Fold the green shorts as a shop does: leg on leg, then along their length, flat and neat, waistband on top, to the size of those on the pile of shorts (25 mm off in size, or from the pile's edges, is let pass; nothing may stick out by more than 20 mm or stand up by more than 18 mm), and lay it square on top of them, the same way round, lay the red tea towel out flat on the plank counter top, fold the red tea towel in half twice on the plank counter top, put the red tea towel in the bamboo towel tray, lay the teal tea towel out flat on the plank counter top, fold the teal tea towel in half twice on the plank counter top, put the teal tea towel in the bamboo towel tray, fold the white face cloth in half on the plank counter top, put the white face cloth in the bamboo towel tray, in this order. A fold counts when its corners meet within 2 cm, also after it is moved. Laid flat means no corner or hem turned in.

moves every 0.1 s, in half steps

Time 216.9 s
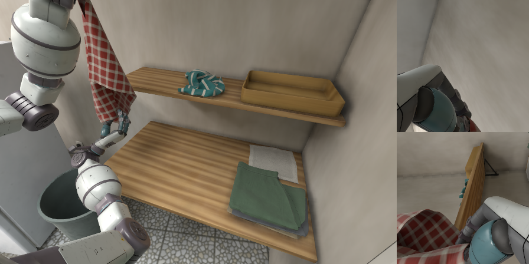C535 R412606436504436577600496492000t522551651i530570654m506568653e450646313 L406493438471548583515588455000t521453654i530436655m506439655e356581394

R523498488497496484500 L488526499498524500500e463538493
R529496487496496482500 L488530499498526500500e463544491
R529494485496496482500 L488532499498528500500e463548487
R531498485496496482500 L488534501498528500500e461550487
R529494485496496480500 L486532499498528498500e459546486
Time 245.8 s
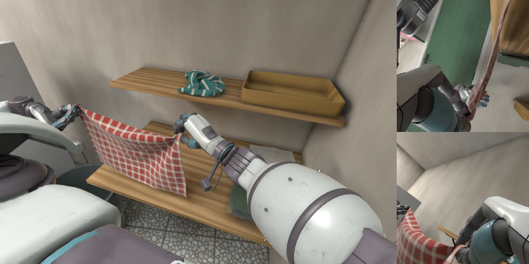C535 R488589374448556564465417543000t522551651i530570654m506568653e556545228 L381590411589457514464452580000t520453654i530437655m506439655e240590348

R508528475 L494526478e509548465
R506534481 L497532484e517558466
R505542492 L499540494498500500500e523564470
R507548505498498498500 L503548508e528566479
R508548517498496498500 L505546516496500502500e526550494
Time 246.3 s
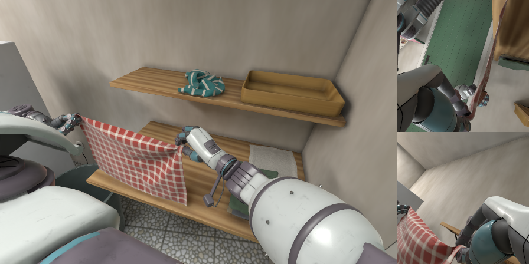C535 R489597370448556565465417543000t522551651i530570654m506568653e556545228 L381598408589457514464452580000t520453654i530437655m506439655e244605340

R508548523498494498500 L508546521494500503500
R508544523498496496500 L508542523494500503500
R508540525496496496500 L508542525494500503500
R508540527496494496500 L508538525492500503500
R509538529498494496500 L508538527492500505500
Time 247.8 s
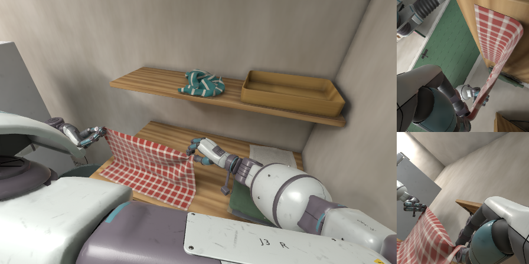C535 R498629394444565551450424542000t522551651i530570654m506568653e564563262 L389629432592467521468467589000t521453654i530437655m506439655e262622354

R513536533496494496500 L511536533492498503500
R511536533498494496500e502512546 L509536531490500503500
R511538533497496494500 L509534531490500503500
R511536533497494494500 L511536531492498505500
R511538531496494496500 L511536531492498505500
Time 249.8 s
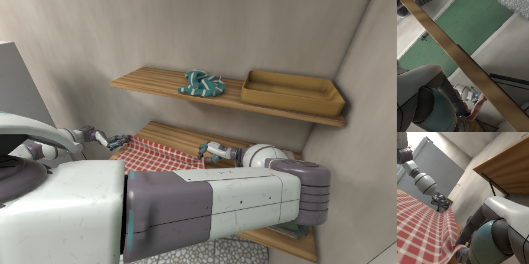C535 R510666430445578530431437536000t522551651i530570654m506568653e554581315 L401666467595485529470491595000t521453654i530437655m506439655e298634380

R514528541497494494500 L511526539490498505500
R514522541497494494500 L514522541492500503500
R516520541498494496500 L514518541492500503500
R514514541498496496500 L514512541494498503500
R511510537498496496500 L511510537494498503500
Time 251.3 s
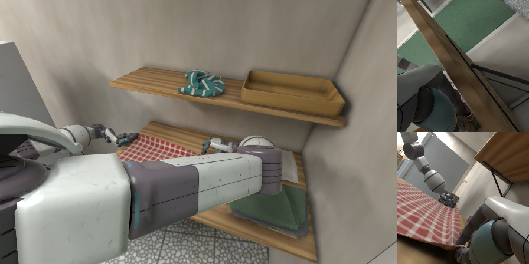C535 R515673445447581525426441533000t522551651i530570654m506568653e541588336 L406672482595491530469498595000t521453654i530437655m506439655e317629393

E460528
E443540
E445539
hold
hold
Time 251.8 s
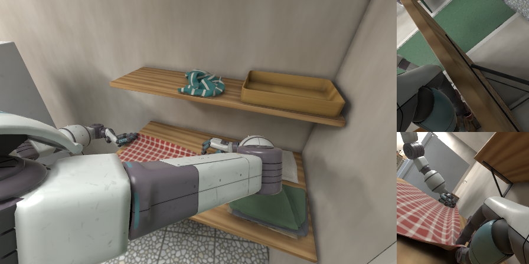C535 R515673445447581525426441533000t522551651i530570654m506568653e541588336 L406672482595491530469498595000t521453654i530437655m506439655e317629393

hold
hold
hold
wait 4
R500502500498498501500t500505498i500494498 Lt502485496i500509497m500503498
Rt500501500i500497499m500501501 Lt501492497i500502499m500498499
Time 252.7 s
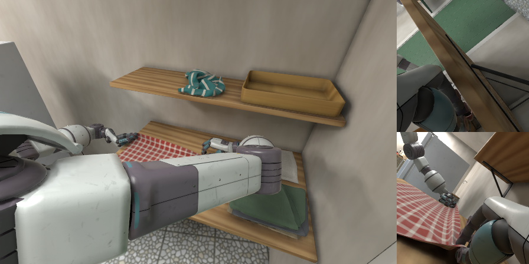C535 R515673445447581524426441533000t522551651i530570654m506568653e541588336 L406672482595491530469498595000t521453654i530437655m506439655e317629393

R501502502t499495501i499500500m500503501 L499502503t501499499i500492501m500492500
Rt499493502i500501501 Lt501503499i500491500m500490500
R500500500t500493502m500502501 Lt501504500i500490500m500492500
Rt500497501m500501501 Li500496499m500496500
Li500500499m500499500
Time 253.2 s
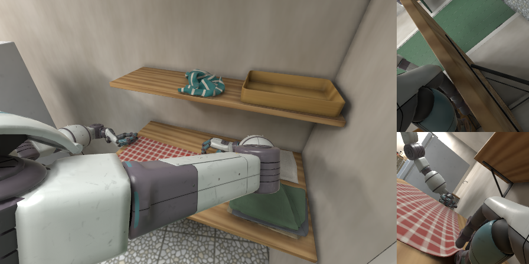C535 R515673445446581524426441533006t521546653i530572655m506572655e540588337 L406673482595491530469498595008t521455653i530427654m506428654e318629394

Rt500498500
Rt500495500i500502500m500502500 Lt500503500i500499500m500498500
R500502500t500494501i500503500m500503500 L501500502i500498500
R502502499m500502500 L501500504t500503500m500497500
R504502501t501490501i500504500m500504500 L502500506t500504500i500496500m500496500
Rt501491501i500502500m500502500 L502500506t500503500i500498500m500497500
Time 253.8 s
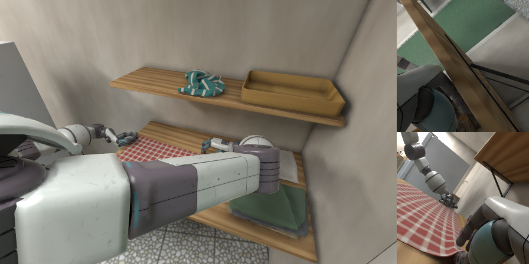C535 R515673445446581524426441533011t522544653i530575655m506575655e540588337 L406673483595491530469498595014t521459653i530425654m506424654e319629394

R504504501t500487501i500505500m500505500 L503500508t500505500i500495500m500495500
R506504500t500490501i500502500m500502500 L501500508t500502500i500498500m500498500
R511504500t499486501i500504500m500504500 L500500513t500505500i500495500m500496500
R515504499i500502500m500502500 L500500517t500502500i500498500m500498500
R519504500t498483502i500505500m500505500 L499498522t500505500i500495500m500495500
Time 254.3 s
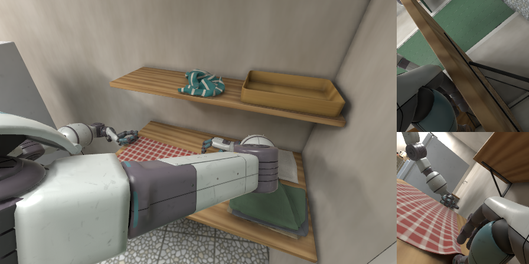C535 R517672445446581524426441533022t523538652i530580655m506580655e540588338 L406672486595490530469498595026t521465653i530419654m506419654e322627397

R523504498t498484502i500503500m500503500 L499500522t500502500i500498500m500498500
R527502497t498480502i500505500m500505500 L497500522t500505500i500495500m500496500
R532500493t497482502i500502500m500503500 L493496523t500502500i500498500m500498500
R541496490t497479502i500505500m500505500 L486490526500500500500t500505500i500495500m500495500
R545490489i500503500m500503500 L483486525t500502500i500498500m500498500
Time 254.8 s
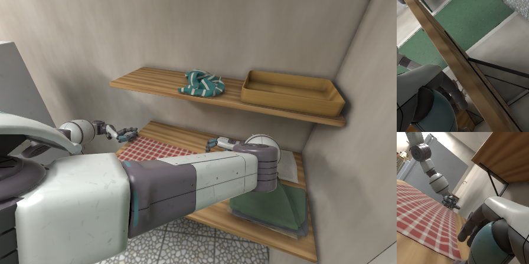C535 R524671444446581524426441533036t522529653i530586655m506586655e539588338 L404671491595490530470498595035t521470653i530414654m506414654e330621403

R540484488t498480501i500505500m500505500 L480482522t501505500i500496500m500496500
R534478488t499485500i500502500m500502500 L478478516t501502500i500499500m500498500
R525472487t499487499i500505500m500505500 L475474509t500505500i500496500m500495500
R516466486t500499500m500503500e521472482 L475468500t500502500i500498500m500498500
R511462483t501508500i500504500m500504500e527466474 L475464494t500505500i500495500m500496500
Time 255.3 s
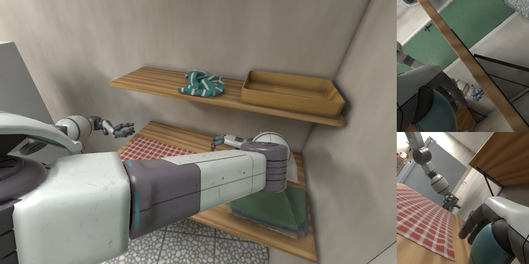C535 R531665441446581524426441533063t520510653i530593655m506593655e543584335 L399665495595491530470498595046t521475653i530409654m506408654e326619405

R511460482t502510500i500503500m500503500e527466469 L473464490t500502500i500498500m500499500e435508476
R506464481e527470467 L476466485t500504500i500496500m500496500
R503468484m500502500e521474469 L480468486t500502500i500498500m500498500
R500476487e516482478 L484476484t500503500i500498500m500498500
R497484491501500502500e511488483 L490484491m500499500
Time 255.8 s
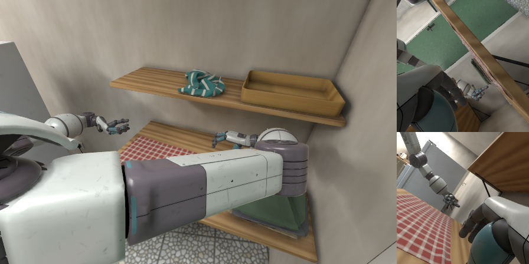C535 R533655436447581524426441533056t521519653i530595655m506596655e549577328 L393656491595491530469498595055t521480653i530405655m506405655e311621399

R499492496 L494494496
hold
hold
hold
R492502503500502500500 L504498492505502502500
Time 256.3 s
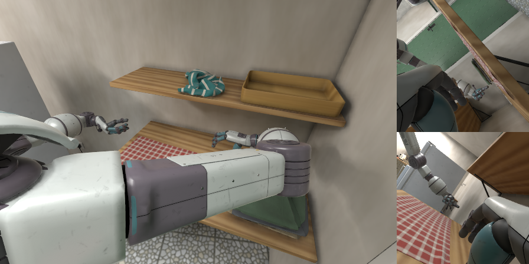C535 R532655436446581524426441533056t521519653i530595655m506596655e550576327 L392656491595490530470498595056t521480653i530404655m506404655e310621398

R485502505502506499500i500501500 L505496483510504505500
R478504510503510501500 L506494475517506507500
R474504511503514503500 L506494468522508507500
R469506513503516503500 L507492464525510510500
R467504514505518502500 L508490461529512511500i500499500m500499500
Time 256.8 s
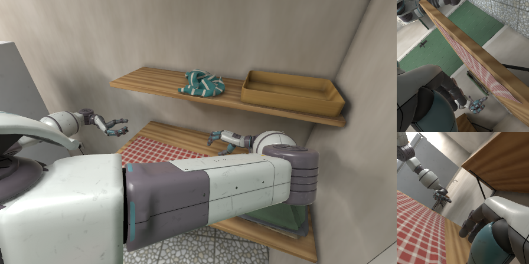C535 R526656440448579531431439540057t521519653i530596655m506596655e552577322 L394654483597493522477479595056t521480653i530404655m506404655e302621394

R464504512505518502500 L507490459531512510500
R466504512503518503500 L507490459531514510500
R469502513503518501500 L505490460529514511500
R472502510503520501500t500499500i499501500m500501500 L504492463529514511500t500501500i499499500
R470500511501520504500 L504494463529514509500
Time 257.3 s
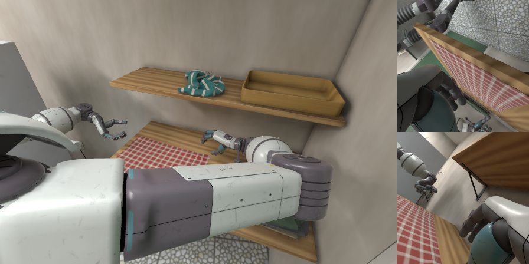C535 R518657443453578541440437549057t521519653i530597655m506597655e555578315 L396652472600497509491452587057t521481653i530403655m506403655e292619390

R472498510501518504500 L504492463530516508500i500499500
R475500507501518502500 L502492463530516508500
R477500506501518502500t500499500i500501500m500501500 L501494466530516508500t500501500m500499500
R477498506501518502500 L501494468528518507500
R479498505499518503500 L501496468528518507500
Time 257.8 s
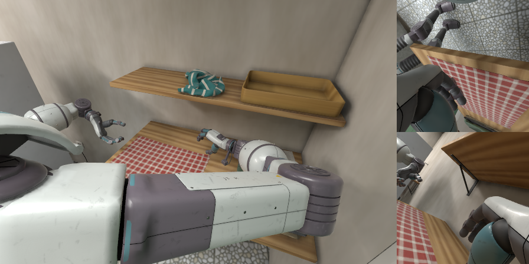C535 R512656446458577548449436557059t521518653i529598655m506598655e556580309 L397651463600503496505432573059t521482653i530403655m506402655e285616388

R479498505499518503500 L502496470528518507500
R480496503499516503500 L500496470528518507500i500499500m500499500
R482498502499516503500 L499496473530518507500
R484498501499518503500 L499496473530520507500
R485498501497518503500 L502498474527520505500
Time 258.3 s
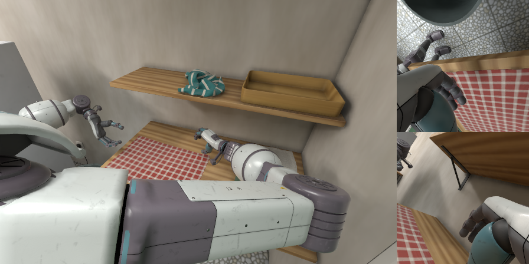C535 R507656447464577553461437567059t521518653i529598655m506598655e557583304 L397650454597513480521415548060t521482653i530402654m506401655e280612387

R487496500496516501500t500499500i500501500m500501500 L500496477527520505500t500501500
R487498500496516501500 L498498477527520505500
R485500499496516501500 L499500479528520507500
R489500498494516502500 L500502481528520507500
R490496497494516502500t500499500 L500498481527520505500t501501500i500499500m500499500
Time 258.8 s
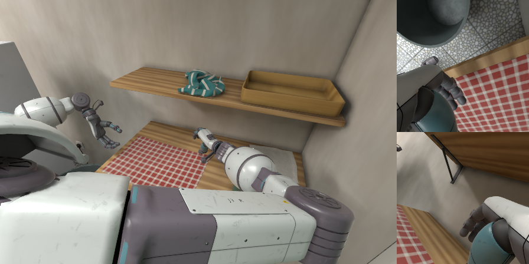C535 R504655447470579554471439574061t521517653i529598655m505599655e557587299 L396651449592523469531408524060t521482653i530402654m506401655e277609387

R490498495494516502500 L498500482525522506500
R490500495494516502500 L499502484525522506500
R492500496494514502500 L500502487525522506500e491484505
R492500494494514502500i500501500m500501500 L500500487525522506500t500501500
R494498494494514500500 L500502489525522506500
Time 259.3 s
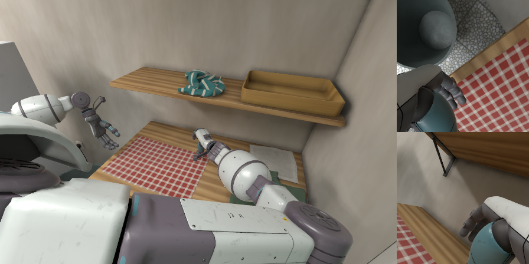C535 R502655445476582552484444581062t521517653i529599655m505599655e555594293 L395651444582537457538408492062t522483653i530401654m506401655e274605387

R495500491494514500500e486534479 L500502489525522504500
R495500493494514500500 L501502491525522504500
R495504491492514501500t500499500i500501500 L500504494525524506500i500499500m500499500
R493502492492514501500 L502506493525524506500
R495500491492514501500 L501502497525524506500
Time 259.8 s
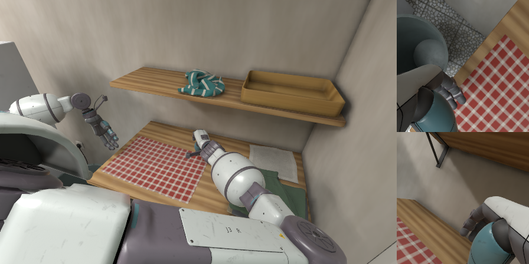C535 R501656443482585549495450586063t521516653i529600655m505600655e552601289 L395653442571551451537415463063t521484653i530400654m506400655e274603388

R496502489492514501500 L501504497523524507500
R498500488492514501500t500499500m500501500 L501504497523524507500t500501500i500499500
R497502486490512501500 L503506497523522507500
R498500488489512500500 L504504499523524507500
R497502486489512500500 L503506501523524507500
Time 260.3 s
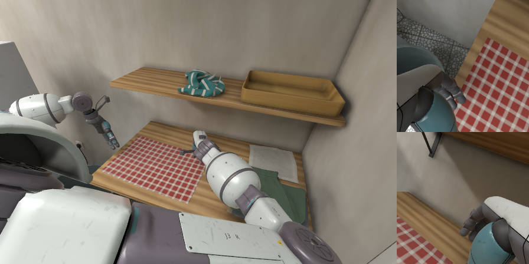C535 R501656439487589543505457590064t521515653i529600655m505601655e551604287 L395655441556566450531427439064t521484653i530399654m506400655e274602389

R497502484489512500500i500501500 L503504503523524507500m500499500
R499502484489512500500 L503504503523524507500
R499500484489512500500 L505504502523524507500
R500502483489510500500 L506504504523524507500
R498502482489510500500t500499500m500501500 L506504506523524507500t500501500i500499500
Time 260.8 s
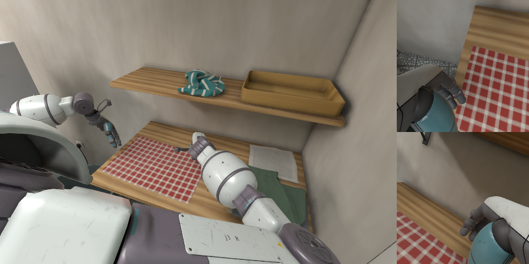C535 R500657435491593536515466593065t521515653i529601655m505601655e551604287 L395657442541579455519444419065t521485653i530399654m506399655e275601390

R500502481489510498500 L506504506523524507500
R500502481487510498500 L506504506523524507500
R499500479487510498500 L507502508524524509500
R499502479487510498500i500501500 L507504508522524509500t500501500m500499500
R498502477487510498500 L509502507522524509500
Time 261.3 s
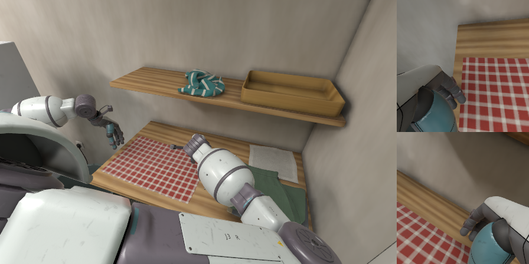C535 R500658429495596526523476594066t521515653i530601655m505602655e551604287 L396658445526590465503463407067t521486653i530399654m506398655e276601391

R500500477487508500500 L509502507522524509500
R502500474487508498500 L510500509524524509500e501492508
R502500474487508498500t500499500i500501500m500501500e506490504 L508500510524524509500i500499500
R500500475487508498500e505490507 L510498509524524509500
R502498474487508498500e504490505 L511498509522524509500
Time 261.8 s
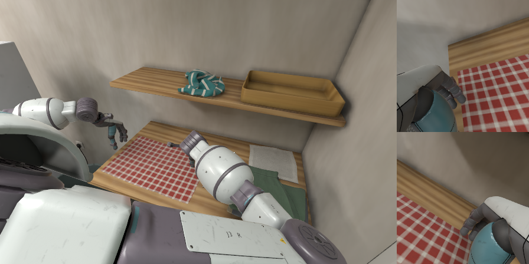C535 R501658422497599515530486594068t521514653i530602655m505602655e552602288 L398658448512597481484483403067t521486653i530398654m506398655e277600393

R501500472486508496500e502494506 L511498509522524509500
R500500470486508496500e501494504 L511498509522522509500t500501500m500499500
R501498472486508496500 L509496507522520509500
R500498475489506498500 L509496507520518508500
R500498481491504499500 L508498504515514506500
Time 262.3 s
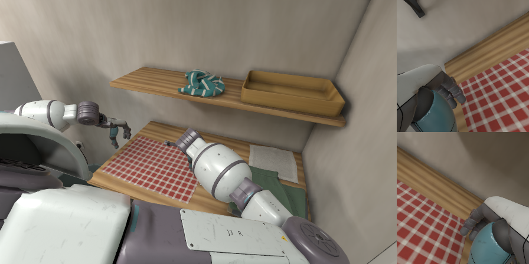C535 R501658414500600505536496593068t521514653i530602655m505602655e553600288 L400658451502600498466499406069t521487653i530398654m506397654e278599394

R500498487493502498500 L506498504510510505500
R502498493 L503498503505506502500
L501500502
hold
hold
hold
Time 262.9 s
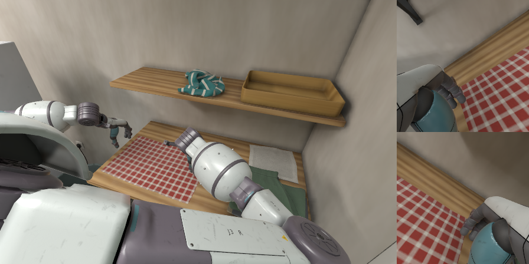C535 R501657413501600502537498593068t521514653i530602655m505602655e553600288 L401657451501600502463502407069t521487653i530398654m506397654e278599394

hold
hold
L498500501
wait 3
R500504500 L501506502
R500510500 L501512502
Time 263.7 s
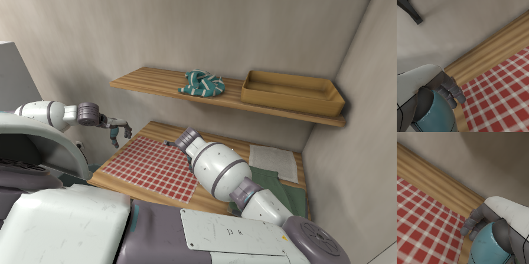C535 R501658413501600502537498593068t521514653i530602655m505602655e553600288 L401658452501600502463502407069t521487653i530398654m506397654e278599394

R501518502 L501520504
R501522502500502500500 L502524506
R501526502 L503530508
R501530502 L501534508
R503532501 L500536506
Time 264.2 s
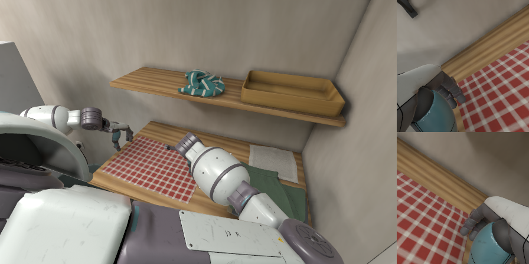C535 R501664413501600502537498593068t521514653i530602655m505602655e551603288 L401665453501600502463502407069t521487653i530398654m506397654e279602393

R503534501 L501536504502502499500
R500534500 L501536502
R497534499e496508501 L501534502
R500530500 L500530500500500500500e504506499
R500528500 L500528500
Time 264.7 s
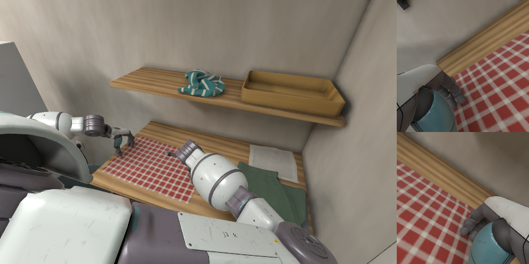C535 R502673413501600502537498593068t521514653i530602655m505602655e550605288 L401674454501600502462502407069t521487653i530398654m506397654e280606392

R500522500 L501522502
R499518498 L499518498
L497508499
Rt501499500
Rm501501500
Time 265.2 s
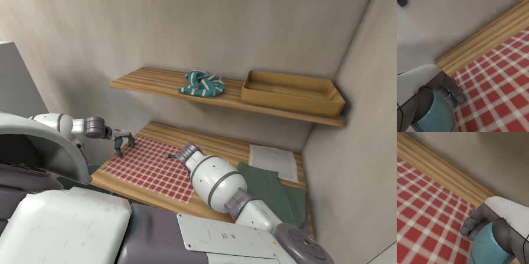C535 R501675413501600502537498593068t521514653i530602655m505603655e549606288 L401676454501600502462502407068t521486653i530398654m506397654e281607392

hold
Rt501501501i500499500m500498500 Lt500499500i500502500m500502500
Rt500503500m500499500 Lt500497500m500501500
Rt501507500i500496500m500498500 Lt500493500i500504500m500502500
Rt501511499i500494499m500497499 Lt500499500i499500500
Rt501512499i500494499m500496499 Lt500499500i500501500m500502500
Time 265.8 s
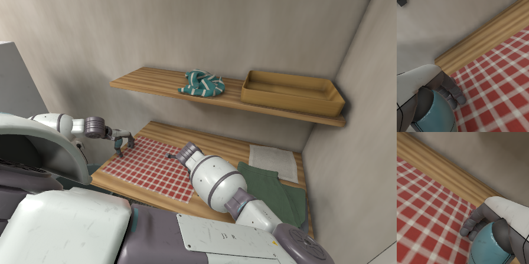C535 R501675413501600502537498593062t521517653i530599655m506601654e550606288 L401676453501600501462501407063t521484653i530401654m506399655e281607392

Rt501511499i500494499m500495499 Lt500498500i500501500m500501500
Rt501509499i500495500m500495500 Lt501494500i500504500m500502500
Rt500508499i500496500m500495500 Lt501490500i500506500m500503500
Rt500505500 Lt501488499i500507499m500503499
Rt500502500 Lt501489499i500506499m500504499
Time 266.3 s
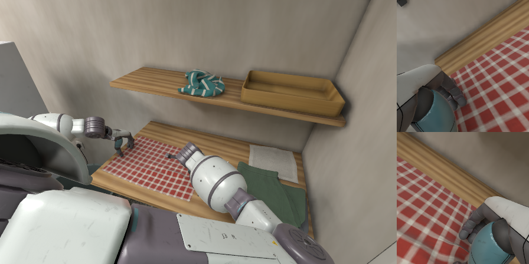C535 R501675413501600502537498593045t522527652i529591654m506594654e550607288 L401676453501600501462502407052t521477653i530407654m506403654e281607392

Rm500498500 Lt500494500i500504500m500504500
Rt500500501m500499500 Lt500494500i500504500m500504500
Rt500498501i500500501m500500501 Lt500497500i500502500m500503500
Rt500499501 Lt500493499i500504500m500504500
Rt500504500i500497500m500498500 Lt500504501i500497501m500501501
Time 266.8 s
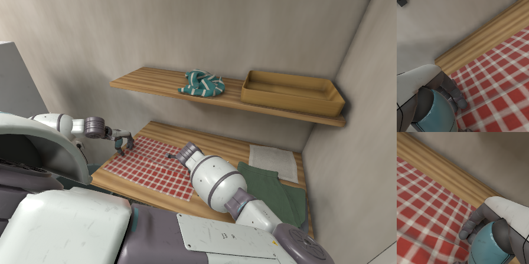C535 R501675413501600502537498593045t522527653i529591655m506593654e550607288 L401676453501600502462502407040t522471653i530412654m506408654e281607392

Rt500506499i500495499m500497499 Lt500506501
Rt500507499i500495499 Lt500504501i500499500m500501500
Rt500509499i500495500m500497500 Li500501500m500502500
Rt500508499i500496500 L500506500t500500501i500502500
Rt500508499i500496500m500497500 Lt500501500i500499500
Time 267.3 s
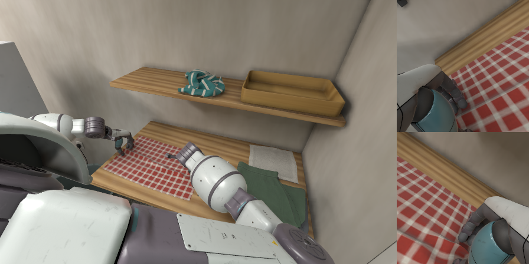C535 R501675413500600502537498593034t522532652i529585654m506589654e550607288 L401676454501600502462502407041t521472653i530411655m506410655e281607392

Rt500506499i500497499m500496500 Lt500496499i500503499m500502499
Rt500503500m500497500 Lt501492498i500506499m500503499
Rt500502500m500498500 Lt501489498i500507499m500504499
Rt500503500i500498500m500498500
Li500503500m500502500
